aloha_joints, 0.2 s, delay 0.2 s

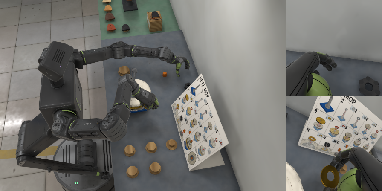R joints 126 28 -110 115 -99 84 -75, 464 -95 969, 1 0 -100, 94 -34 1, 44, tips 15 16 124, 24 76 125, 6 74 125, -10 43 56, -22 42 51. L joints 80 19 -65 54 39 -74 77, 730 186 883, 19 -23 -95, -78 -63 -1, 70, tips 15 -4 124, 24 -89 125, 6 -89 125, -10 -40 66, -21 -39 60. Torso joints 299. Base. Camera 336 -920 2182, 7 59 -80, 99 -15 -2
[1.397, 0.336, -1.127, 0.947, 0.677, -1.295, 1.338, 0.73, 0.015, -0.004, 0.124, 0.024, -0.089, 0.125, 0.006, -0.089, 0.125, -0.010, -0.040, 0.066, -0.021, -0.039, 0.060, 2.202, 0.484, -1.917, 1.999, -1.724, 1.466, -1.317, 0.46, 0.015, 0.016, 0.124, 0.024, 0.076, 0.125, 0.006, 0.074, 0.125, -0.010, 0.043, 0.056, -0.022, 0.042, 0.051, 0.299, 0.000, 0.000, 0.000]

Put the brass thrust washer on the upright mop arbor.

[1.396, 0.336, -1.127, 0.946, 0.677, -1.294, 1.338, 0.73, 0.015, -0.004, 0.124, 0.024, -0.090, 0.125, 0.006, -0.089, 0.125, -0.010, -0.040, 0.066, -0.021, -0.039, 0.060, 2.289, 0.282, -1.787, 1.939, -1.545, 1.540, -1.250, 0.30, 0.016, 0.028, 0.123, 0.023, 0.069, 0.124, 0.006, 0.069, 0.123, -0.010, 0.043, 0.056, -0.021, 0.041, 0.052, 0.300, 0.000, 0.000, 0.000]
